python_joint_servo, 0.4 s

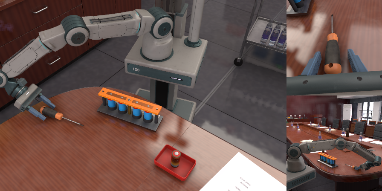R joints 44 75 -8 46 43 103 37, 545 -323 781, 3 82 -57, 100 -4 -1, 58. Torso joints 442. Camera 1170 320 1682, -67 -23 -71, -33 94 0
arm.servo_j([0.760, 1.306, -0.139, 0.809, 0.752, 1.805, 0.638])
arm.gripper.move(0.058)
torso.move(0.442)

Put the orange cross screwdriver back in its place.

arm.servo_j([0.748, 1.252, -0.148, 0.853, 0.742, 1.794, 0.644])
